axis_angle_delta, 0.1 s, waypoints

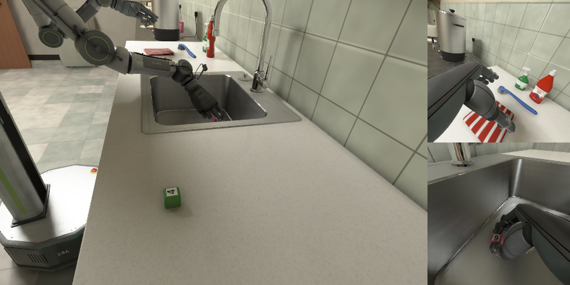R 765 -322 775, 50 5 -87, 6 -100 -3, 26, tips 19 31 148, 28 75 150, 8 76 150, -12 52 66, -26 50 60. L 649 315 1085, 67 -41 -62, -62 -77 -16, 114, tips 18 13 147, 25 -124 148, 5 -124 149, -15 -125 145, -33 -123 122. Camera 318 -1121 1241, 40 73 -55, 89 -45 6

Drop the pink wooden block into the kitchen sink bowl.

right position: 0.0 0.0 0.6; rotation: 0.93 -0.35 0.09 0.1; gripper: 3.0; thumb: 0.1 -0.3 0.0; index: 0.0 0.3 0.0; middle: 0.0 0.2 0.0; ring: 0.0 0.0 0.1; little: 0.1 -0.1 0.0
left position: 0.0 -0.1 0.0; rotation: 0.72 -0.67 0.17 0.1
